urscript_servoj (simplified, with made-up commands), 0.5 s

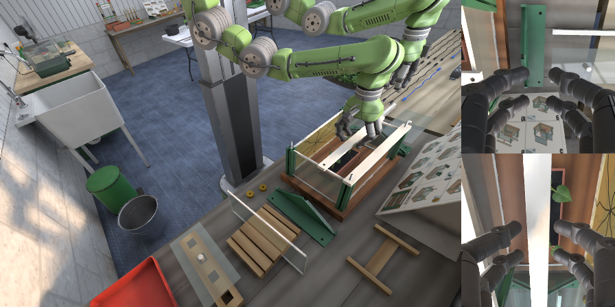R joints -23 13 35 51 138 122 -19, 537 0 176, 0 0 -100, -100 0 0, 34, tips 18 -25 147, 18 25 147, -18 25 147, -18 -25 146. L joints 8 -7 61 54 53 -138 -46, 517 260 240, 0 0 -100, 1 100 0, 20, tips 18 18 147, 18 -17 147, -18 -17 146, -18 17 146. Torso joints 843. Base. Camera 753 -567 661, -64 36 -68, 61 78 -17
right: servoj([-0.4095, 0.2309, 0.6055, 0.8848, 2.4046, 2.1289, -0.3298])
right: rq_move(187)
right: set_thumb([0.018, -0.025, 0.147])
right: set_index([0.018, 0.025, 0.147])
right: set_middle([-0.018, 0.025, 0.147])
right: set_ring([-0.018, -0.025, 0.146])
left: servoj([0.1421, -0.1227, 1.0659, 0.9422, 0.9192, -2.4096, -0.8027])
left: rq_move(215)
left: set_thumb([0.018, 0.018, 0.147])
left: set_index([0.018, -0.017, 0.147])
left: set_middle([-0.018, -0.017, 0.146])
left: set_ring([-0.018, 0.017, 0.146])
set_torso([0.843])
set_base([0.000, 0.000, 0.0000])

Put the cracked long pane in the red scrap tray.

right: servoj([-0.4592, -0.0172, 0.8148, 1.0490, 2.2713, 2.3371, -0.4123])
right: rq_move(227)
right: set_thumb([0.018, -0.014, 0.145])
right: set_index([0.018, 0.012, 0.144])
right: set_middle([-0.018, 0.014, 0.145])
right: set_ring([-0.018, -0.015, 0.145])
left: servoj([0.1420, -0.1261, 1.0686, 0.9444, 0.9202, -2.4111, -0.8016])
left: set_index([0.018, -0.018, 0.147])
left: set_middle([-0.018, -0.018, 0.146])
left: set_ring([-0.018, 0.018, 0.146])
set_base([0.000, 0.000, 0.0001])
